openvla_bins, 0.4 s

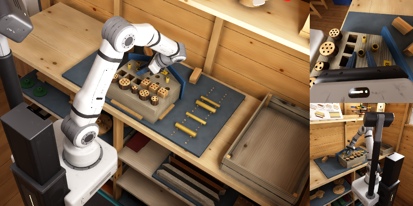R -67 -150 1609, -73 28 63, 34 -65 68, 29. Base. Camera 2049, 9 -70 -71

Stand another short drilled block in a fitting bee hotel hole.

130 115 115 128 128 128 66 128 128 128
